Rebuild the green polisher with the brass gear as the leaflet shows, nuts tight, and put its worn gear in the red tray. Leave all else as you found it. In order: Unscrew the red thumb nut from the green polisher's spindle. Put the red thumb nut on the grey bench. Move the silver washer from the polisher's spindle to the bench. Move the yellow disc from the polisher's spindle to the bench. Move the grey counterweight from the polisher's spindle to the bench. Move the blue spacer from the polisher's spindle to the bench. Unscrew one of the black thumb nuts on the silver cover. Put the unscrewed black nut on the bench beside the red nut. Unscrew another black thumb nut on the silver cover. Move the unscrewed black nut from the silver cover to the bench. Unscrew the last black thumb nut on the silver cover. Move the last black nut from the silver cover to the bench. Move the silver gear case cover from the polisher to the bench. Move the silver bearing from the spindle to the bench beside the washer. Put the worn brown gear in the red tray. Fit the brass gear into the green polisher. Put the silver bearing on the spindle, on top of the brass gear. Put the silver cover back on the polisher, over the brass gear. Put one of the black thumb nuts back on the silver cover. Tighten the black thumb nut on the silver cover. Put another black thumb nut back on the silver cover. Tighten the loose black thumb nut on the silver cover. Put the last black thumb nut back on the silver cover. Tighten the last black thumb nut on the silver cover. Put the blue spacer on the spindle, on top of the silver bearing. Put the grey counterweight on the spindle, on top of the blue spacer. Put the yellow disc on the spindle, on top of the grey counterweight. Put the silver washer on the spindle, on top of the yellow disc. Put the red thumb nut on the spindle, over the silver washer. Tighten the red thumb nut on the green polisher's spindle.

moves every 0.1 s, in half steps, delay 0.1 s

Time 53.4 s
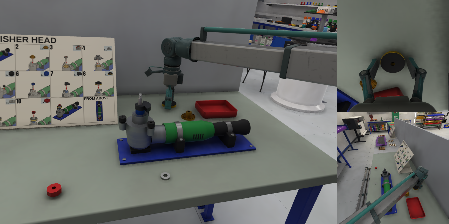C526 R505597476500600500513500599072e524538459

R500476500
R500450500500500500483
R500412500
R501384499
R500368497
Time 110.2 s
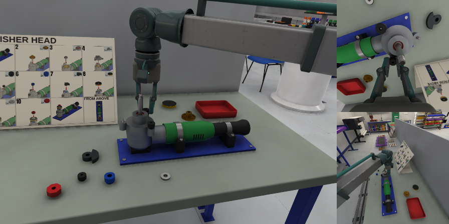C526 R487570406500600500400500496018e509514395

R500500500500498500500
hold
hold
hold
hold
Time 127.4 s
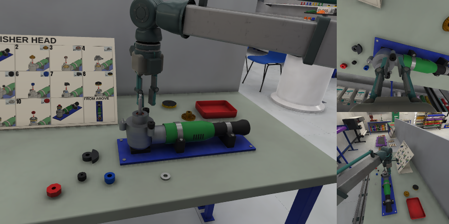C526 R487565406500600500590500543023e509509395

R500516500499658501500
R500530500499654501500
R499534501500622500500
R499526501500582500492
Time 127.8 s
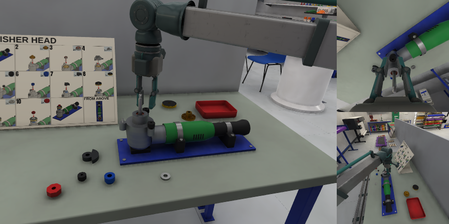C526 R487567406500600500592500460023e509511395

R500516500500544500500
hold
hold
R500502500500494500500
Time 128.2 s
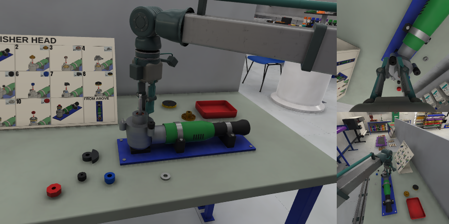C526 R487570406500600500571501430018e509513395

R500502500500450500496
R500502500500402500500
R500502500500364500500
R500502500500348500500
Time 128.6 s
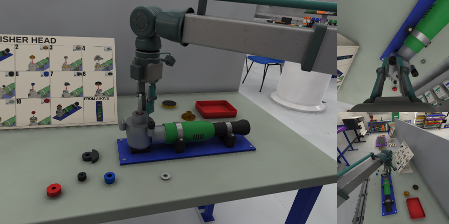C526 R487570406499600500588501453018e509513395

R500502500500342500500
R500502500501340499500
R500502500501340499500
R500502500501340499500
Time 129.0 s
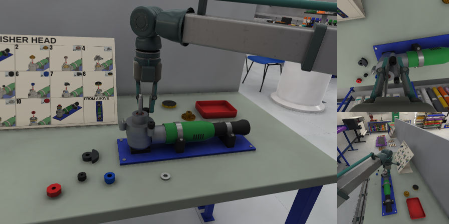C526 R487570406499600500597501525018e509513395

R500502500500340500500
R500502500500340500500
R500502500500340500500
R500502500501340499500
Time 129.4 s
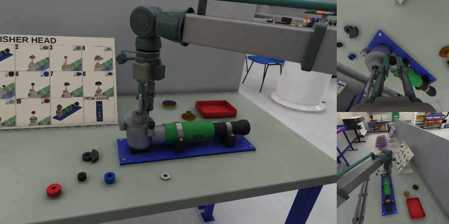C526 R487570406499600500533500595018e509513395

R500502500501340499500
R500502500500340500500
R500502500500340500500
R500502500500340500500
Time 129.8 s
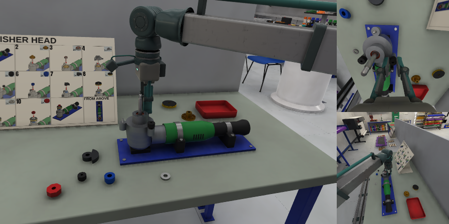C526 R487570406500600500458500591018e509513395

R500502500500340500500
R500502500500346500500
R500502500500384500500
R500502500500428500510
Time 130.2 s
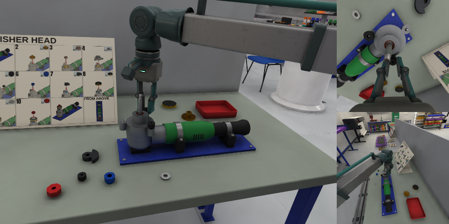C526 R487570406500600500404500526018e509513395

R500502500500466500505
hold
hold
hold
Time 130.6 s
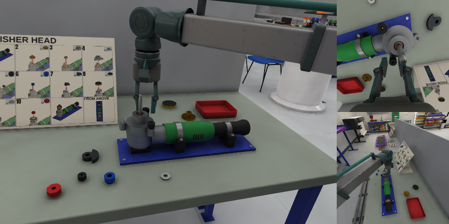C526 R487570406500600500400500495026e509514395

R500500500
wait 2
R500490500500550500500
R500478500500600500500
R500470500500642500500
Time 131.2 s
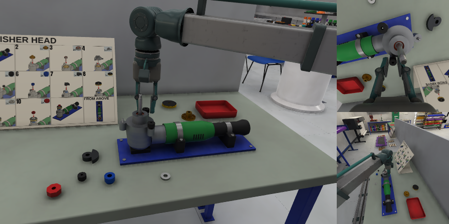C526 R487570406500600500400500499023e509513395

R500470500500656500500
R500480500500660500500
R500488500500658500500
R500496500500658500500
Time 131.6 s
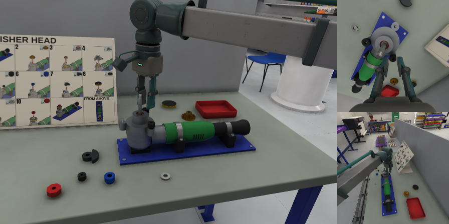C526 R487565406500600500429500571023e509509395

R500498500500656500500
R500500500500656500500
R500500500500656500500
R500500500500658500500
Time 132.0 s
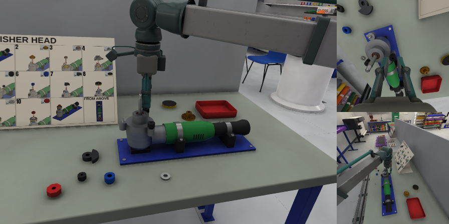C526 R487565406500600500507500600023e509509395

R500500500500658500500
R500500500500656500500
R500500500499656501500
R500500500499656501500
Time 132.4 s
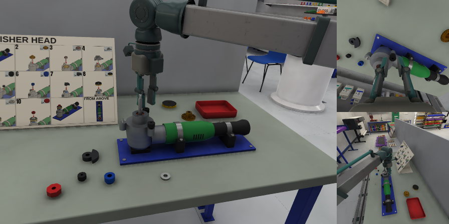C526 R487565406500600500580500560023e509509395

R500502500499658501500
R500516500500660500500
R500530500500654500500
R500534500500622500500
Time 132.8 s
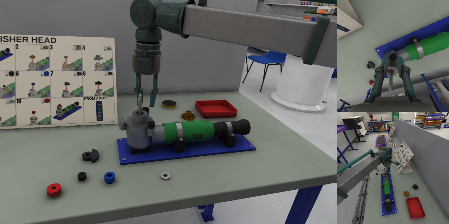C526 R487565406500600500598500478023e509509395

R500526500500582500492
R500514500500544500500
R500506500
hold
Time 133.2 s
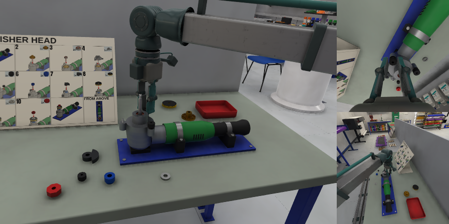C526 R487570406500600500571500430022e509513395

R500502500500494500500
R500502500500452500500
R500502500500404500496
R500502500500364500500
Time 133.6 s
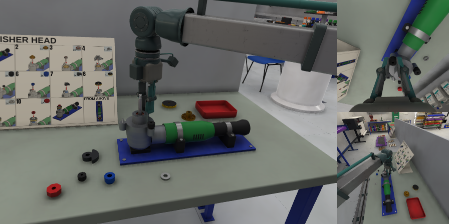C526 R487570406500600500573500432018e509513395

R500502500500346500500
R500502500500340500500
R500502500500340500500
R500502500500340500500
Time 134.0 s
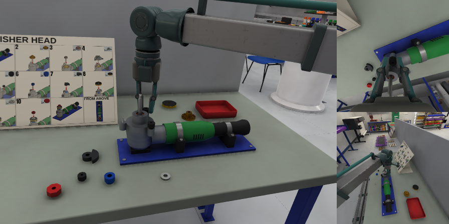C526 R487570406499600500600501502018e509513395

R500502500500340500500
R500502500501338499500
R500502500501338499500
R500502500501338499500
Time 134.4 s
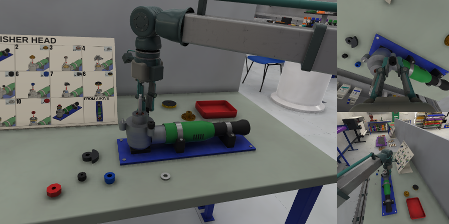C526 R487570406499600500562501578018e509513395

R500502500500338500500
R500502500500338500500
R500502500500338500500
R500502500500338500500
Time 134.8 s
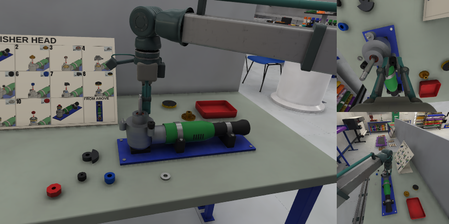C526 R487570406500600500479500598018e509513395

R500502500501338501500
R500502500501338501500
R500502500501346501500
R500502500500384500500
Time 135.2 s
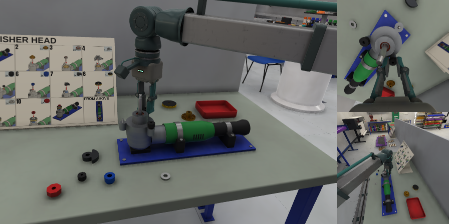C526 R487570406500600500406500535018e509513395

R500502500500428500510
R500502500500466500505
hold
hold
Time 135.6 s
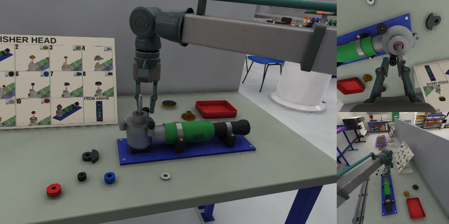C526 R487570406500600500400500495023e509514395

hold
hold
R500488500500550500500
R500476500500600500500
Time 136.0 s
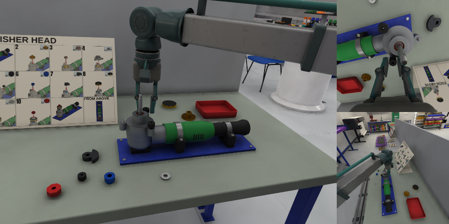C526 R487570406500600500400500494023e509514395

R501470501500642500500
R501470501500656500500
R500480500500656500500
R500488500500654500500
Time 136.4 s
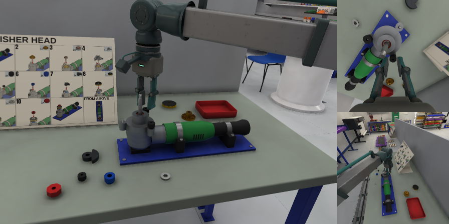C526 R487566406500600500421500562023e509510395

R500496500500650500500
R500498500500648500500
R499500501500648500500
R500500500500648500500
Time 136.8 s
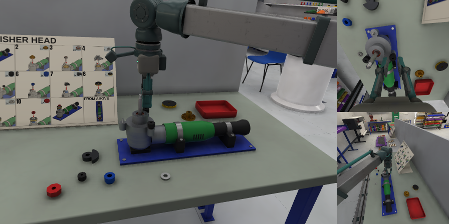C526 R487565406500600500492500600023e509509395

R500500500500648500500
R500500500499648501500
R500500500499648501500
R500502500499644501500
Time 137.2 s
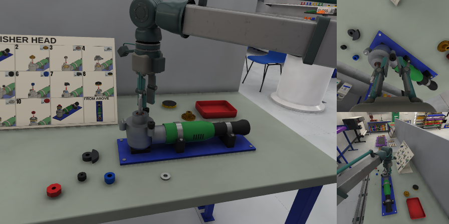C526 R487565406500600500567500575023e509509395

R500516500500624500500
R500530500500598500500
R500534500500570500500
R500526500500550500500
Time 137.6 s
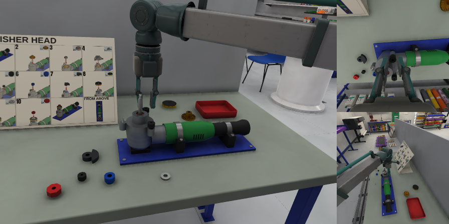C526 R487567406500600500598500518023e509510395

R500514500
R500506500500514500492
hold
hold
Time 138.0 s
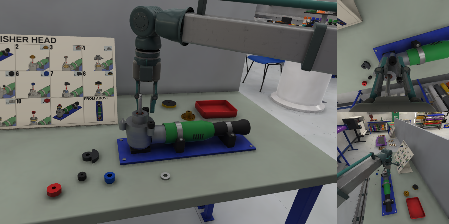C526 R487570406500600500600500501023e509513395

hold
R500500500500492500500
R500500500500454500500
R500500500500408500496
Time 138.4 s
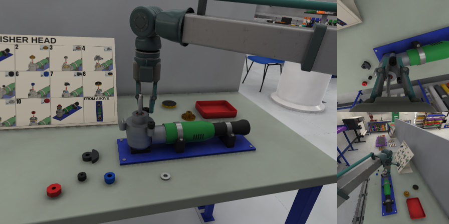C526 R487570406500600500600500503018e509513395

R500500500500372500500
R500500500500354500500
R500498500500348500500
R500498500500346500500
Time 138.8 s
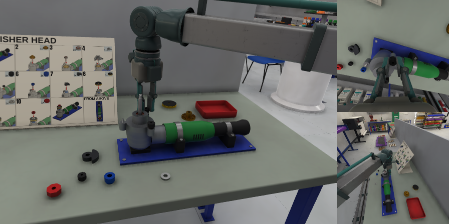C526 R487570406499600500577500564018e509513395

R500498500501346499500
R500498500501346499500
R500498500501346499500
R500498500500346500500
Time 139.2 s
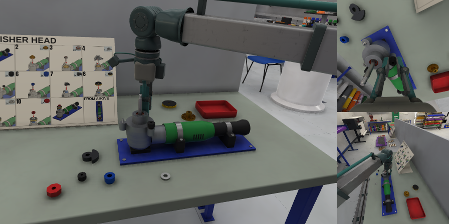C526 R487570406500600500503500600018e509513395

R501496501500346500500
R501496501500354500500
R501496501500392500500
hold
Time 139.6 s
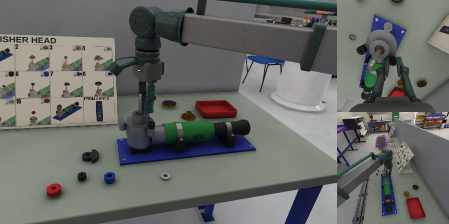C526 R487569406500600500424500565018e509513395

R500500500500474500500
hold
hold
hold
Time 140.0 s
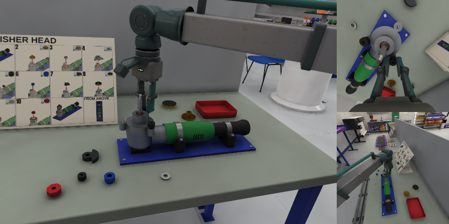C526 R487569406500600500417500556018e509513395

hold
R500480500
R503458500500502500500
R510440496500510500500
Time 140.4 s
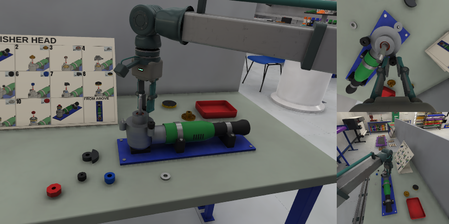C526 R487568406500600500417500556018e509513395

R526436489500526500500
R558452474500558500500
R593472461500592500500
R621490450500616500500
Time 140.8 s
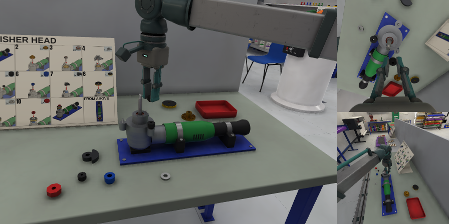C526 R492559404500600500429500570018e512504394

R634496443500630500500
R638500442500634500500
R638500442499636499500
R638506442499636499500
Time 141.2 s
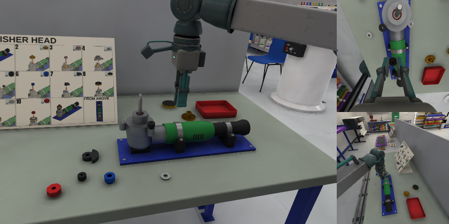C526 R515558394499600500500500600018e538504383

R637512443499636499500
R633532444499632499500
R625552448500624500500
R607582455500606500500
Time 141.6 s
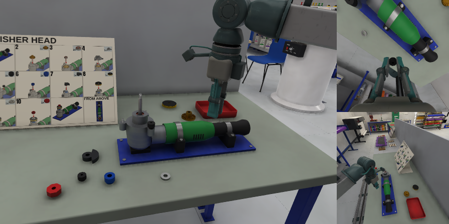C526 R537562385500600500566500575018e559507374

R585606465500584500500
R557624476499558499500
R534630486499536499500
R516616493500518500500
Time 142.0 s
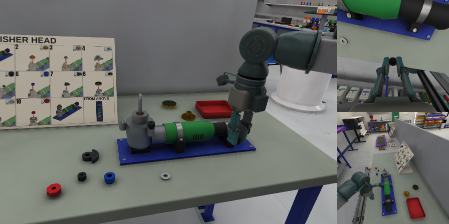C526 R547578381500600500589500546018e569518369

R506594497
R503568500
R501548499
R501530499
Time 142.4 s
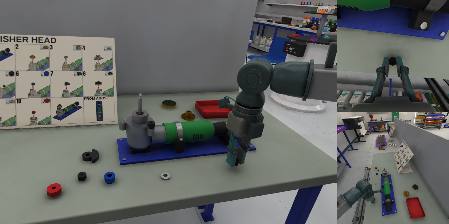C526 R549593380500600500591500541018e571532368

R500514500
hold
hold
R500504500500500500512
hold
